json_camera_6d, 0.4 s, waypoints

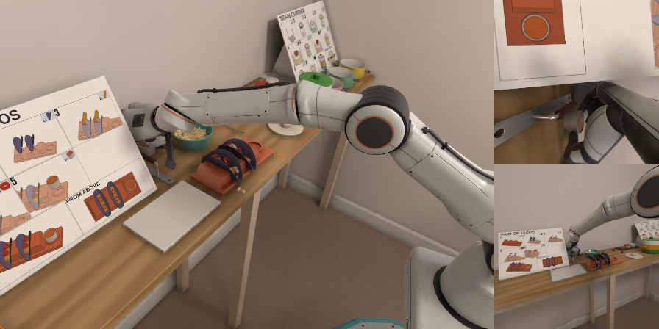R -287 -58 1042, -2 22 98, -99 -12 1, 25, tips 23 34 158, 23 99 158, 9 62 95, -14 58 85, -30 57 77. Base. Camera 1491, 9 -79 -60
{"arm": {"position": [-0.287, -0.058, 1.042], "rotation": [-0.124, 0.968, -0.220, -0.992, -0.124, 0.011], "gripper": 0.025, "thumb": [0.023, 0.034, 0.158], "index": [0.023, 0.099, 0.158], "middle": [0.009, 0.062, 0.095], "ring": [-0.014, 0.058, 0.085], "little": [-0.030, 0.057, 0.077]}, "base": [0.000, 0.000, 0.000]}

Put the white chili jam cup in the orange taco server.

{"arm": {"position": [-0.264, -0.084, 1.024], "rotation": [-0.150, 0.964, -0.218, -0.989, -0.145, 0.038], "gripper": 0.011, "thumb": [0.024, 0.040, 0.153], "index": [0.025, 0.093, 0.155], "middle": [0.009, 0.063, 0.090], "ring": [-0.014, 0.060, 0.080], "little": [-0.030, 0.058, 0.073]}, "base": [0.000, 0.000, 0.000]}
